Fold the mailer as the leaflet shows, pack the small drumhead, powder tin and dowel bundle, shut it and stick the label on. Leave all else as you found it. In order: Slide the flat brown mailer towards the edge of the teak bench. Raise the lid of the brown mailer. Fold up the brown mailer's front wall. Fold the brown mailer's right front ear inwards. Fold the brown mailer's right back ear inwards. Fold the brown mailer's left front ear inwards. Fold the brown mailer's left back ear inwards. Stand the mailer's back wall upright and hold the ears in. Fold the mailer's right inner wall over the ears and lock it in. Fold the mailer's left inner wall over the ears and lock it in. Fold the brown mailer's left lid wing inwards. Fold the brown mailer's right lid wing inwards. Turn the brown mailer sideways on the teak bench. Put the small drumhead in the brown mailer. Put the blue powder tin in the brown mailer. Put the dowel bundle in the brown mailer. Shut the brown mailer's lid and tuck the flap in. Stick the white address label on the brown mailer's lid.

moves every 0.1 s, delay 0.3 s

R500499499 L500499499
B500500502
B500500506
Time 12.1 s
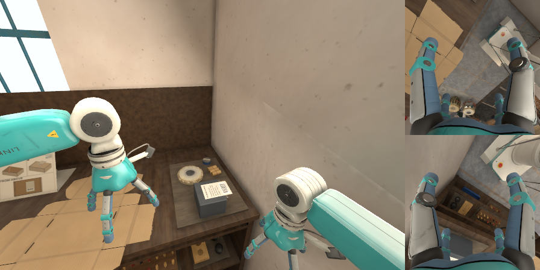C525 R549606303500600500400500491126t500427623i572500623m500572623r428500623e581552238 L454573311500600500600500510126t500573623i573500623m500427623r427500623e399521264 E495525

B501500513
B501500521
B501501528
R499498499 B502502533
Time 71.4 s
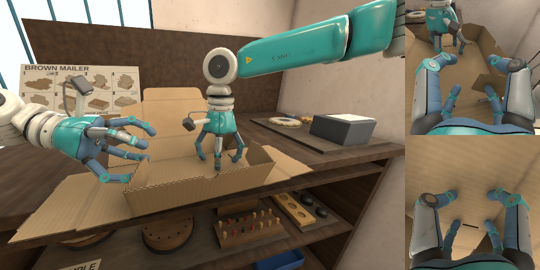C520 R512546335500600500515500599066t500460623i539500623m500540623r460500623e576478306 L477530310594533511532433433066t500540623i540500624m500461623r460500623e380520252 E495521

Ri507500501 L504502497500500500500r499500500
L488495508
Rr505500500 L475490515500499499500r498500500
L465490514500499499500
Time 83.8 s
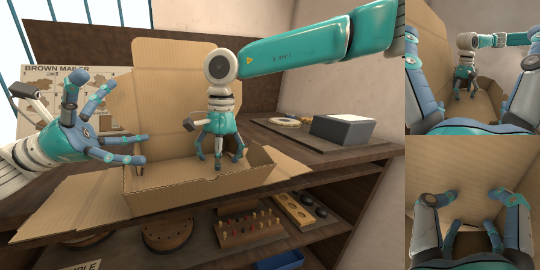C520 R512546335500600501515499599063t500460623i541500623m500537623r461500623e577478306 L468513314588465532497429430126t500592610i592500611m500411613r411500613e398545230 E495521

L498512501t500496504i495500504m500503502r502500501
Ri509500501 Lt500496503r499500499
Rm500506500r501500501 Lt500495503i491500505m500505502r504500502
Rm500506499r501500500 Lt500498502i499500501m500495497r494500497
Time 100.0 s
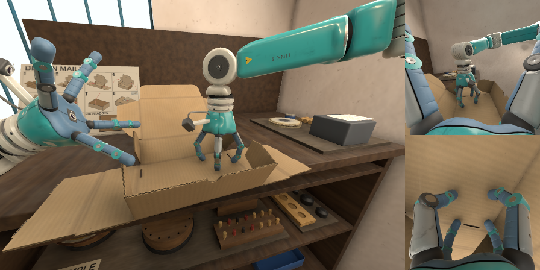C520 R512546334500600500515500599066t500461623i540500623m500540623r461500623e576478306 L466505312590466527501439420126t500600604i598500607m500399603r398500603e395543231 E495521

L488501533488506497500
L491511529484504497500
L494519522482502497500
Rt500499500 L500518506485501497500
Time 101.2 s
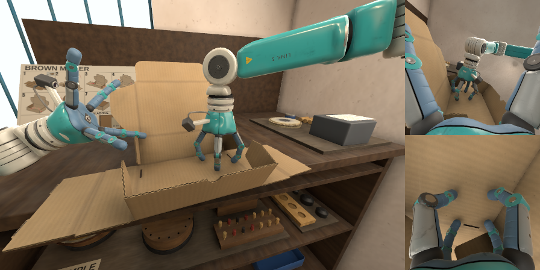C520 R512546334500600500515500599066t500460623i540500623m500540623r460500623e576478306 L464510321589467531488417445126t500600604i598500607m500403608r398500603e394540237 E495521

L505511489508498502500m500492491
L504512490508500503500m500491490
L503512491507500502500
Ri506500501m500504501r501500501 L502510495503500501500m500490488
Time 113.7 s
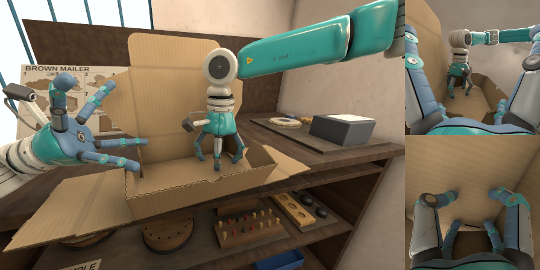C520 R512546334500600501516499599064t500461623i541500623m500538623r460500623e577478306 L468514310591467525494430429126t500594608i594500610m500407611r414500617e396544230 E495521

Lm500490483r485500479
Rt500493501m500511499 Lm500490483r485500480
Lm500490483r486500480
Rr492500501 Lm500490483r486500480
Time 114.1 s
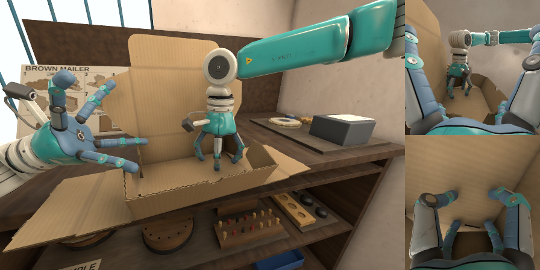C520 R512546334500600501516499599065t500461623i541500623m500539623r460500623e576478306 L468514310591467525493429430126t500594608i594500610m500407611r411500614e396544230 E495521

Ri496500501m500511499r492500502 Lm500490483r486500480
Lm500490483r486500480
Ri496500500r493500502 Lm500490483r486500480
Rt500493501 L501515500m500490483r486500480
Ri496500500 L504515502498497501500m500490483r486500480
Rm500510499 L508515503499494501500m500490483r486500480
Rt500492501i495500500 L509516504500493502500m500490483r486500480
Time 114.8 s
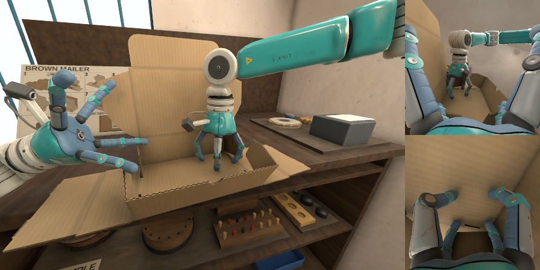C520 R512546334500600501516499599066t500461623i541500623m500540623r459500623e576478306 L468514310591467525493429430126t500594608i594500610m500407611r410500614e396544230 E495521

Rm500509499 L509515504500493502500m500489483r488500482
L509515505500493502500m500489482r491500484
Rr494500502 L508515504501494502500m500489482r491500484
Rt500493501m500508499 Lm500489483r491500485
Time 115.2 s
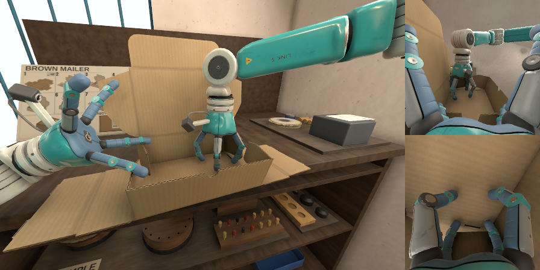C520 R512546334500600501516499599067t500460623i541500623m500541623r459500623e576478306 L471515312589467532501432427126t500594608i594500610m500407612r405500610e399546228 E495521

Lm500489483r491500485
Rt500494501i494500500m500507499 Lm500489483r491500484
Lm500489483r491500484
Rr495500502 Lm500489483r491500484
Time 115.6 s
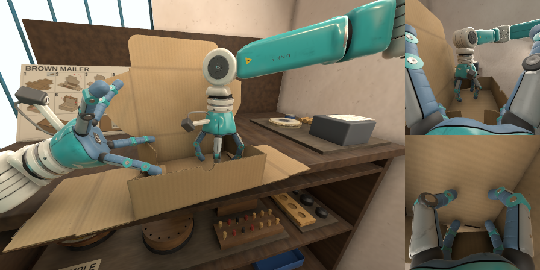C520 R512546334500600501516500599068t500460623i541500623m500541623r459500623e576478306 L473515313587466535506435424126t500594608i594500610m500407611r405500610e402547228 E495521

Rt500495501 Lm500489483r491500484
Rm500506499 Lm500489483r491500484
Lm500489483r491500484
Lm500489483r491500484
Ri493500500 Lm500489483r491500484
Rt500496500m500506499 Lm500489483r491500484
Rr496500502 Lm500489483r491500484
Lm500489483r491500484
Rt500501500m500499500r502500501 Lm500489483r491500484
Rt500509499i488500498m500490499r511500499 Lm500489483r491500484
Rt500516497i480500495m500481495r520500495 L499513502m500489483r491500484
Rt500518496i478500494m500479494r524500494 Lm500489483r491500484
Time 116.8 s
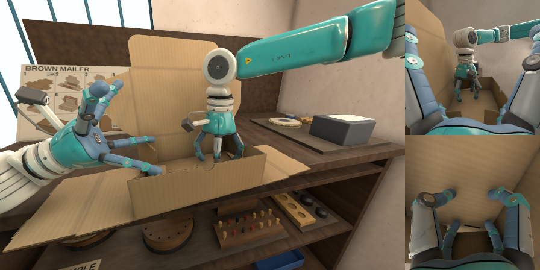C520 R512546334500600501516499599069t500458623i540500623m500540623r459500623e576478306 L474515313587466535506435424126t500594608i594500610m500407611r405500610e402547228 E495521

Rt500513498i491500498m500491498r514500497 Lm500489483r491500484
Rt500498502i516500504m500516504r486500504 L497511502498499502500m500489483r490500484
Ri520500505 L497511502m500489483r490500484
Rt500496503m500516503r485500503 Lm500489483r490500484
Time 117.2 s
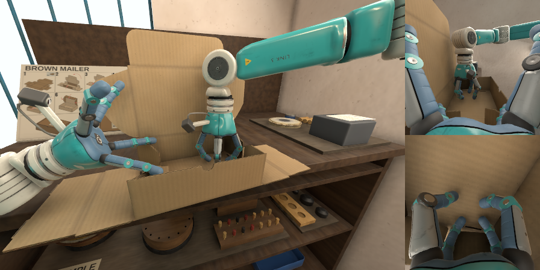C520 R512547334500600499515502599045t500463621i521500618m500521618r478500619e576479306 L474516312587466535504434425126t500594608i594500610m500407611r406500610e402548228 E495521

Ri513500502m500517502r486500502 Lm500489483r491500484
Rt500496502i512500502m500518502r486500502 Lm500489483r491500484
Ri511500502m500519502r487500502 Lm500489483r491500484
Rt500495502i510500502m500519502r488500502 Lm500489483r490500484
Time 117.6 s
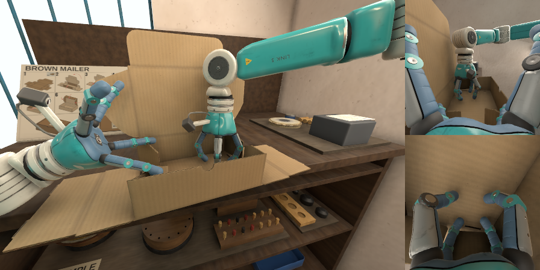C520 R512546334499600499515501599053t500462623i533500622m500529622r468500622e576479306 L474516312587466536505434425126t500594608i594500610m500407611r406500610e402548227 E495521

Ri510500502m500520501 Lm500490483r490500484
Ri510500501m500520500r490500501 Lm500490483r490500484
Rt500494501m500520500 Lm500490483r491500484
Rm500520500 Lm500490483r491500484
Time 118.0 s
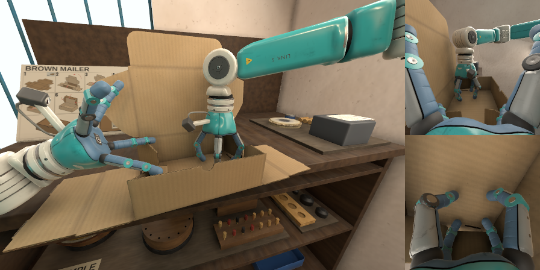C520 R512546334499600500515501599058t500462623i539500623m500533623r461500623e576479306 L474516312587467536506434425126t500594608i594500610m500407611r406500610e402548228 E495521

Lm500490483r491500484
Rt500493501i506500501m500520500 Lm500490483r491500484
Ri505500501m500520499r494500502 Lm500490483r490500484
Rt500492501m500521499 Lm500490483r491500484
Ri504500501r495500502 Lm500490483r491500484
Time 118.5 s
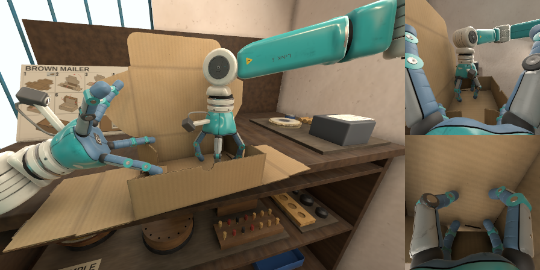C520 R512546334499600500515500599062t500462623i542500623m500537623r458500623e577479306 L474516313587467536506435425126t500594608i594500610m500407611r406500610e402547228 E495521

Lm500490483r491500484
Rt500492501i503500501r496500502 Lm500490483r491500484
Rt500491501 Lm500490483r491500484
Ri502500501m500514498 Lm500490483r491500484
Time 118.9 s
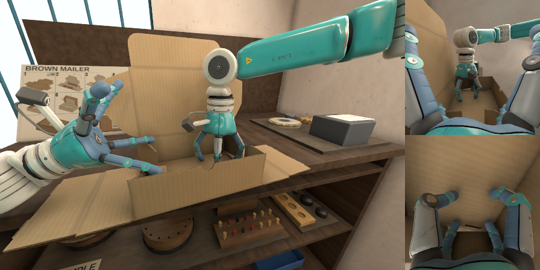C520 R512546334500600501515500599067t500462623i542500623m500542624r458500623e576478306 L474516313587467536506435424126t500594608i594500610m500406611r406500610e402547228 E495521

Rr497500501 Lm500490483r491500484
Rt500493500i501500501m500512498 Lm500490483r491500484
Rr498500501 Lm500490483r491500484
Ri500500501m500511498 Lm500490483r491500484
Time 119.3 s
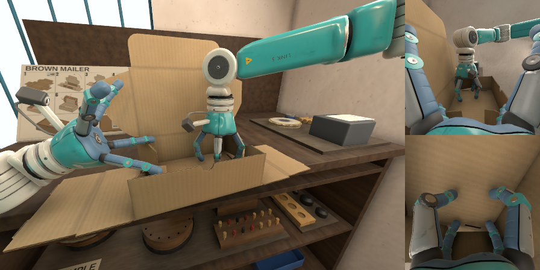C520 R512546334500600501515499599070t500460623i542500623m500543624r458500623e576478306 L474516313587467536506435424126t500594608i594500610m500406611r406500610e402547228 E495521

Rm500510499 Lm500490483r491500484
Rt500498501i499500501m500509499r499500502 Lm500490483r491500484
Rt500499501m500508499r500500502 Lm500490483r491500484
Rt500500501 Lm500490483r491500484
Rt500501500i498500501m500507499 Lm500490483r491500484
Rt500502500m500506499r501500501 Lm500490483r491500484
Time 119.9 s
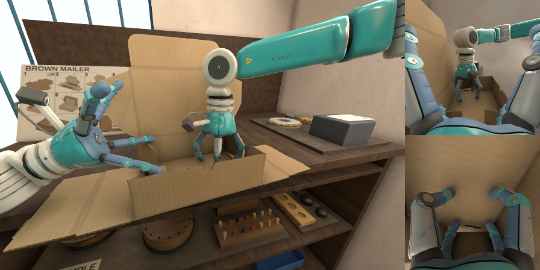C520 R512546334500600500515500599074t500456624i542500623m500543623r458500623e576478306 L474516313587467536506435424126t500594608i594500610m500406611r406500610e402547228 E495521

Ri497500501m500505499 Lm500490483r491500484
Rt500503500r502500501 Lm500490483r491500484
Rt500504500i496500501m500504499 Lm500490483r491500484
Rt500505500 Lm500490483r491500484
Rt500506500m500504500r503500502 Lm500490483r491500484
Rt500506500i495500501m500503500 Lm500490483r491500484
Rt500507499i495500500r504500501 Lm500490483r491500484
Ri494500500 Lm500490483r491500484
Rm500502499r504500501 Lm500490483r491500484
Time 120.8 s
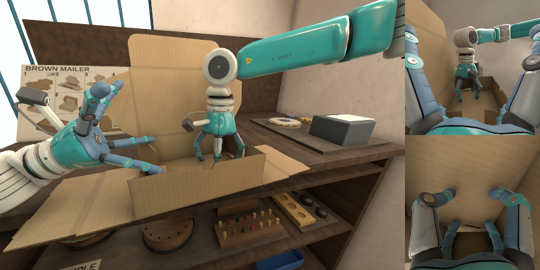C520 R512546334500600501515499599071t500458624i542500623m500542623r458500623e576478306 L474516313587467536506435424126t500594608i594500610m500406611r406500610e402547228 E495521

Rt500499500r505500501 Lm500490483r491500484
Rt500497500i493500500m500502499 Lm500490483r491500484
Rm500502500r506500501 Lm500490483r491500484
Ri492500500 Lm500490483r491500484
Lm500490483r491500484
Ri492500500m500502500r507500501 Lm500490483r491500484
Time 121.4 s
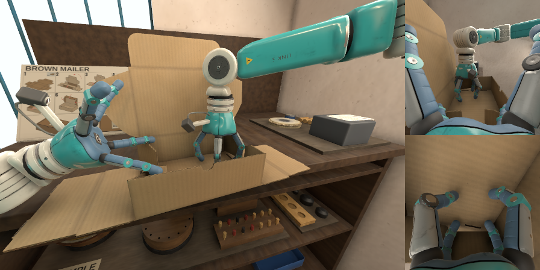C520 R512546334500600501515499599066t500461623i542500623m500541623r458500623e576478306 L474516313587467536506435424126t500594608i594500610m500406611r406500610e402547228 E495521

Ri491500500 Lm500490483r491500484
Lm500490483r491500484
Rm500501500r508500501 Lm500490483r491500484
Ri490500500 Lm500490483r491500484
Lm500490483r491500484
Rr509500500 Lm500490483r491500484
Ri490500499 Lm500490483r491500484
Rr510500500 Lm500490483r491500484
R502509503t500494501i496500500m500508500r504500501 Lm500490483r491500484
R501493503499501500500t500484501i510500502m500518500r494500502 L498513501m500490483r491500484
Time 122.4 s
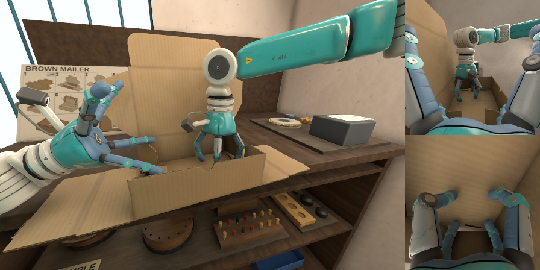C520 R512546334500600501516499599066t500461623i541500623m500540623r458500623e576478306 L474516313587467536506435424126t500594608i594500610m500406611r406500610e402547228 E495521

R501475501499504501500t500472499i524500502m500530498r481500502 L497513500m500490483r491500484
R499460498499510501500t500472499i533500500m500539494r471500500 L495512499m500489483r490500484
R498456494499516500500t500482499i526500498m500536490r475500498 L494512498m500489483r489500483
R498458494500519500500m500526489 L494512499m500489483r489500483
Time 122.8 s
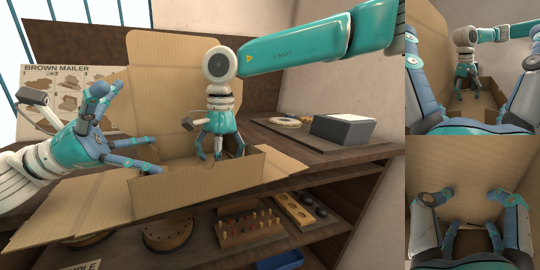C520 R512542333500600501518499598095t500445624i547500625m500553624r452500625e577476306 L474516312587467536505434425126t500594608i594500610m500407611r407500611e402547227 E495521

R504460496499519503500 L495512499m500489482r489500482
R521468498494512515500m500503499 Lm500489482r488500482
R538477500491505527500m500488507 L495512500m500489483r488500482
R548483502489503533500m500485509 Lm500489483r488500482
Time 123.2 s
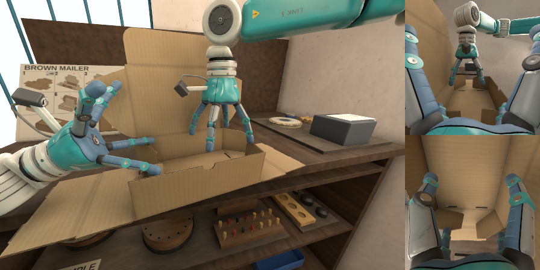C520 R512524331498600500542501591126t500427623i572500623m500588615r428500624e580467305 L473516311587466536504434425126t500594608i594500610m500407611r408500612e402548226 E495521

R546484502489502534500m500488506e571520467 Lm500489483r488500482
R539487502489501534500 Lm500489483r488500482
R529494504489500533500 Lm500489483r488500482
R507509508489496532500m500499500 Lm500489483r488500482
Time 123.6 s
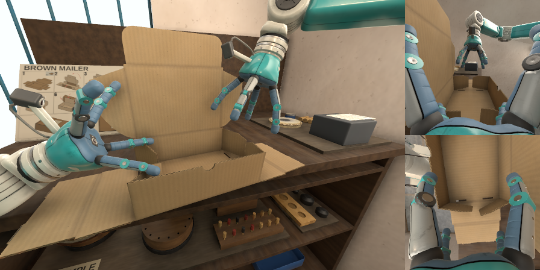C520 R529516331455589487540533586126t500427623i572500623m500576622r428500623e610473295 L473516311587466536504433426126t500594608i594500610m500407611r408500612e402548226 E495521

R487523509490493529500 Lm500489483r488500482
R477537503494494519500 Lm500489483r488500482
R475540497 Lm500489483r488500482
R471526491 Lm500489483r488500482
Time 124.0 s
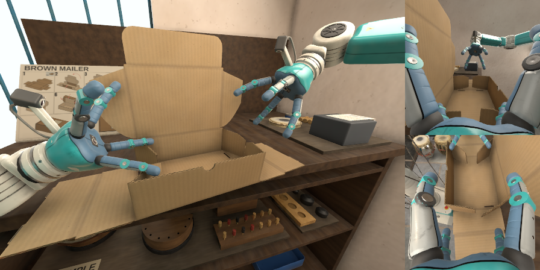C520 R533518333422556473514559579126t500427623i572500623m500573623r428500623e616489290 L473516311587466536504433426126t500594608i594500610m500407611r408500612e402548226 E495521

R467509488 Lm500489483r488500482
R466500487500500500500 Lm500489483r488500482
R466499488 Lm500489483r488500482
R467499488e487500507 Lm500489483r488500482
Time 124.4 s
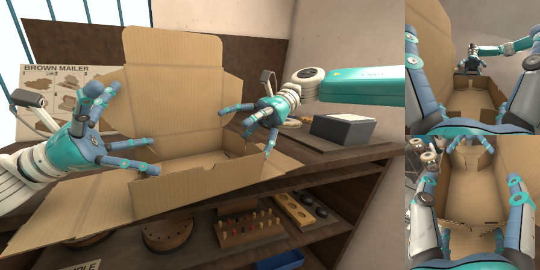C520 R523529331419550470509561579126t500427623i572500623m500573623r427500623e611498290 L473516311587466536504433426126t500594608i594500610m500407612r408500612e402548226 E495521

R470499491 Lm500489483r488500482
R478500501r501500500 Lm500489483r488500482
R486500510m500498500 Lm500489483r488500482
R493500509 Lm500489483r488500482
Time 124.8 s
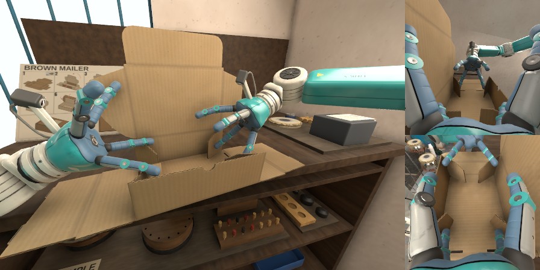C520 R508529326419550470508561579126t500427623i572500623m500574623r427500623e604499294 L473516311587466536504433426126t500594608i594500610m500407612r408500612e402548226 E495521

R501499503 Lm500489483r488500482
R516499499 Lm500489483r488500482
R529500498m500501500 Lm500489483r488500482
R534500502m500502500 Lm500489482r488500481
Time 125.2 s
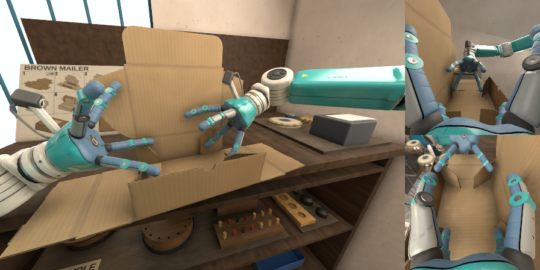C520 R505529328419550470508561579126t500427623i572500623m500571623r428500623e600499296 L473516311587466536504433426126t500594608i594500610m500407612r408500612e402548226 E495521

R534499508m500502500r499500500 Lm500489483r488500482
R532497511 Lm500489483r488500482
R531492512 Lm500489483r488500482
R527484511 Lm500489483r488500482
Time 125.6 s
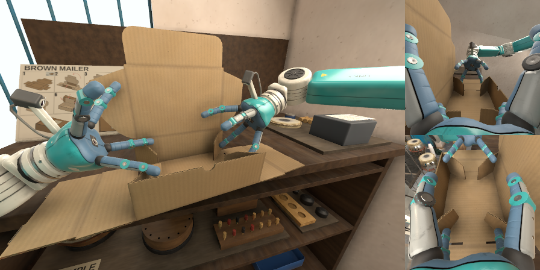C520 R518529329419550470508561579126t500427623i572500623m500573623r428500623e609499292 L473516311587466536504433426126t500594608i594500610m500407612r408500612e402548226 E495521

R521480509 Lm500489483r488500482
R511485505 Lm500489483r488500482
Lm500489483r488500482
Lm500489483r488500482
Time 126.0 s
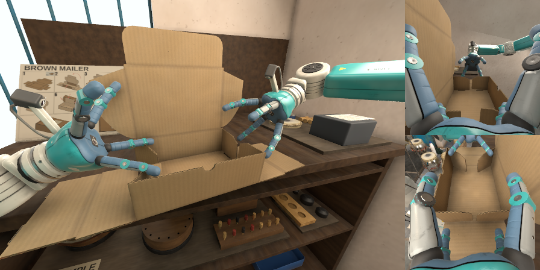C520 R530523333419550470508561579126t500427623i572500623m500573623r427500623e613495290 L473516311587466536504433426126t500594608i594500610m500407612r408500613e402548226 E495521

Lm500489482r488500481
Lm500489483r488500482
Lm500489483r488500482
Lm500489483r488500482
R499499500 Lm500489483r488500482
Lm500489483r488500482
R499499500 Lm500489483r488500482
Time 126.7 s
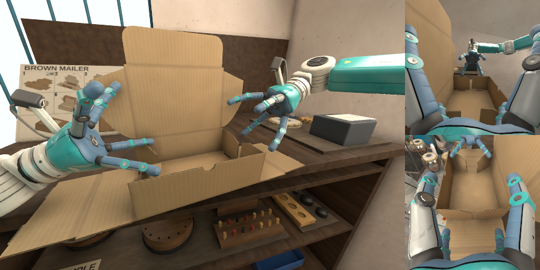C520 R531522334419550470508561579126t500427623i572500623m500573623r427500623e614494290 L473516311587466536504433426126t500594608i594500610m500407612r408500613e402548226 E495521

Lm500489483r488500482
Lm500489483r488500482
Lm500489483r488500482
Lm500489483r488500482
Lm500489483r488500482
Lm500489483r488500482
Lm500489483r488500482
Lm500489483r488500482
Lm500489483r488500482
Lm500489483r488500482
Lm500489483r488500482
Lm500489483r488500482
Lm500489483r488500482
Lm500489483r488500482
Lm500489483r488500482
Lm500489483r488500482
R502502502499502499500t500507500i494500500m500494500r506500500 Lm500489483r488500482
R511509508496509496500t500513500i488500500m500488500r512500500 Lm500489483r488500482
R521516513493515494500t500512500i489500500m500489500r511500500 Lm500489482r488500481
R525518516491518493500t500509500i490500499m500490499r510500499 Lm500489482r488500481
R520517518492517493500t500505500i496500499m500496499r504500499 Lm500489483r488500482
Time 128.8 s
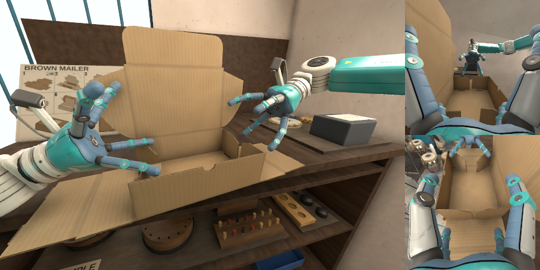C520 R532524335418551473514563577119t500434623i566500624m500566624r434500624e615494289 L473516311587466536504433426126t500594608i594500610m500407612r408500613e402548226 E495521

R509513523495511495500t500503500i497500500m500497500r503500500e495496506 Lm500489483r488500482
R498509529497506497500t500501501i490500501m500490501r510500501 Lm500489483r488500482
R490506532t500495500i499500500m500499500r501500500 Lm500489482r488500481
R487505531t500501500i495500500m500495500r505500500 Lm500489482r488500481
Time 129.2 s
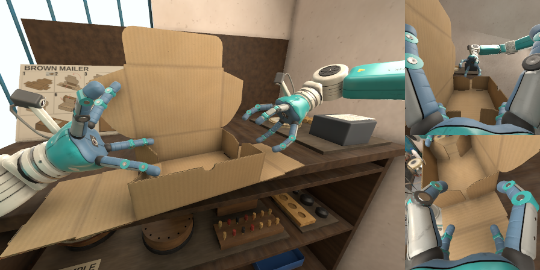C520 R540530342418556485535568565101t500443623i557500623m500558623r442500623e618494287 L473516311587466536504433426126t500594608i594500610m500407612r408500613e402548226 E495521

R488507527t500502499i504500499m500503499r497500499 Lm500489482r488500481
R491510521i503500500m500503500 Lm500489482r488500481
R495513511 Lm500489482r488500481
R498513503i502500500r498500500 Lm500489482r488500481
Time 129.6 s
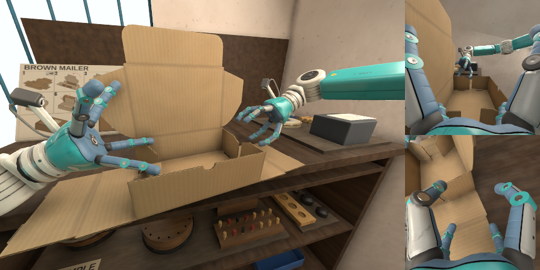C520 R537533355419557487538569562097t500442623i552500623m500553623r447500623e607494294 L473516311587466536504433426126t500594608i594500610m500407612r409500613e402548226 E495521

R501508497 Lm500489482r488500481
R502504493 Lm500489482r488500481
R503503491 Lm500489482r488500481
R504502491499501499500m500506499 L496512501499500503500m500489482r488500481
